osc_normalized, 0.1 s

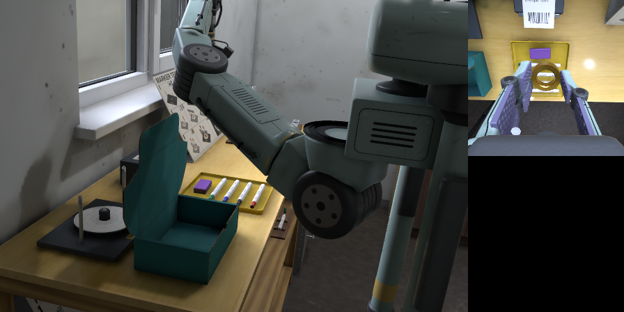R 620 -487 260, 0 0 -100, 2 -100 0, 39. Base. Camera 234 713 521, 21 -92 -32, -97 -25 7

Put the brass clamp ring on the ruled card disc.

[0.000, 0.000, 0.000, 0.000, 0.000, 0.000, 0.55, 0.000, 0.078, -0.001]
